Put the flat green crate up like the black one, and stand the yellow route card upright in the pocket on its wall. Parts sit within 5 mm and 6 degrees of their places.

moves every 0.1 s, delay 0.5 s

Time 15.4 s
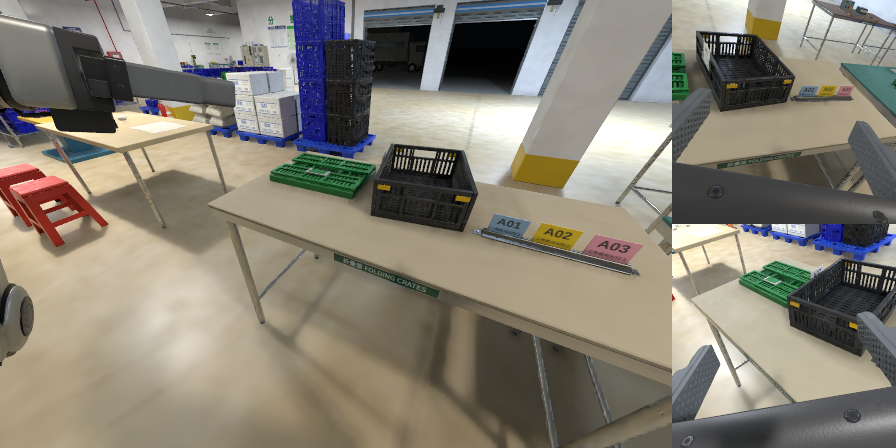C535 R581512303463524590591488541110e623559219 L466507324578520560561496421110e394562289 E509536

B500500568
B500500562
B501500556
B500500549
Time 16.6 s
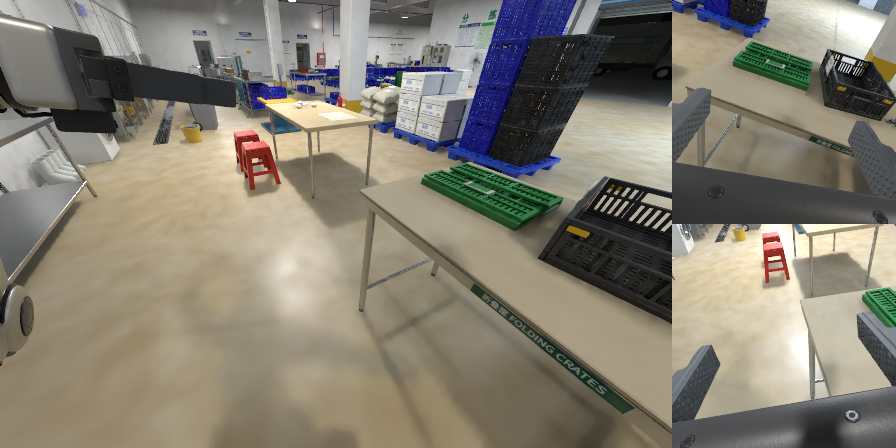C535 R581512302463524590591488541110e623560219 L466507324578520560561496421110e394562289 E509536

B531500501
B539500502
B546500502
B552500502
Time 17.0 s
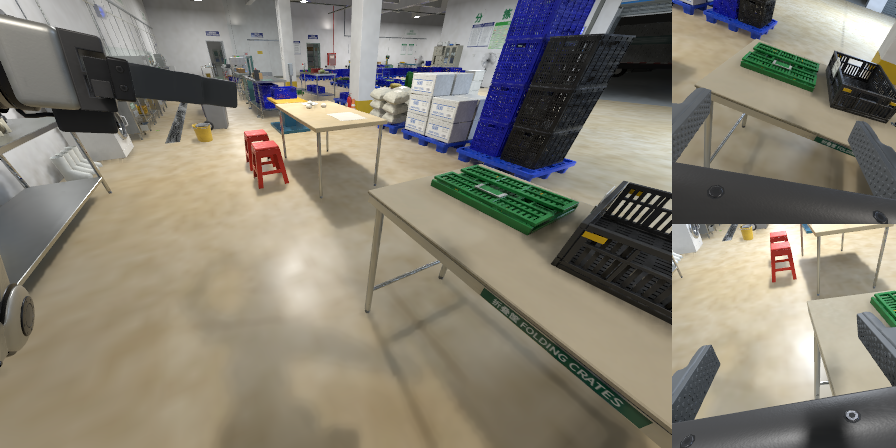C535 R582512302463524590591488541110e623560220 L466507324578520560561496421110e394562289 E509536

B557500502
B562500502
B566500502
B570500502
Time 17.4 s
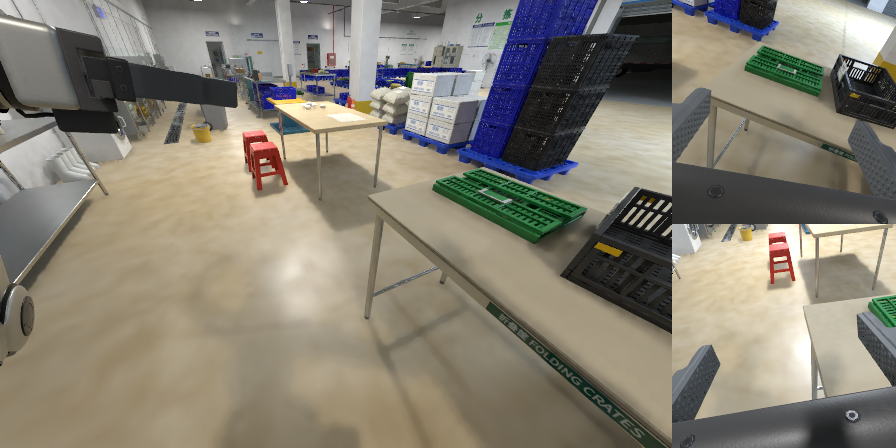C535 R581512302463524590591488541110e622560219 L466507324578520560561496421110e394562289 E509536

B571501502
B572501502
B572500502
B571500502
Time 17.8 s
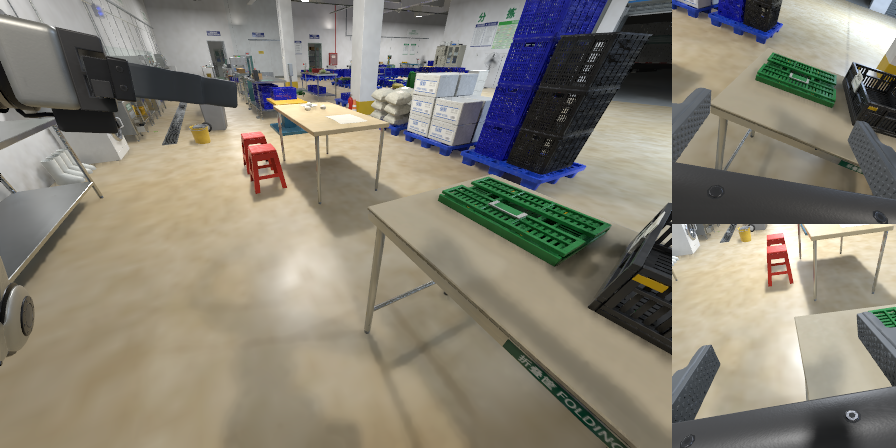C535 R581512302463524590591488541110e623560219 L466507324578520560561496421110e394562289 E509536

B569500502
B566500502
B561500502
B556500502
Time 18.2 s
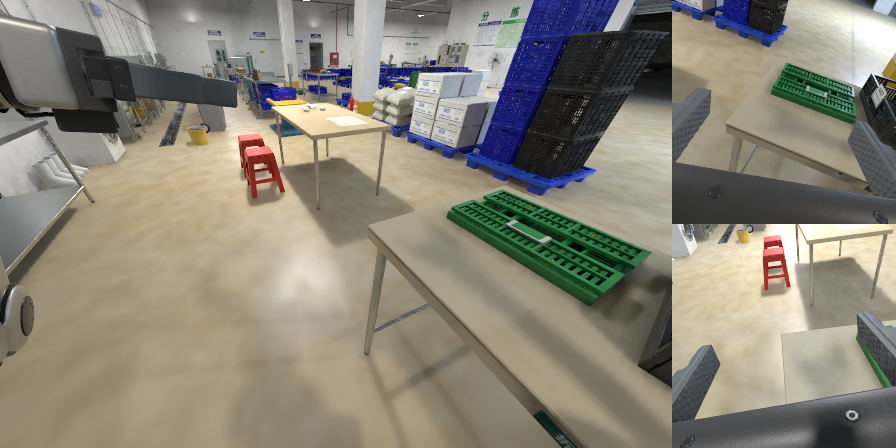C535 R581512302463524590591488541110e623560219 L466507324578520560561496421110e394562289 E509536

B550500502
B544500501
B537500501
B529500501
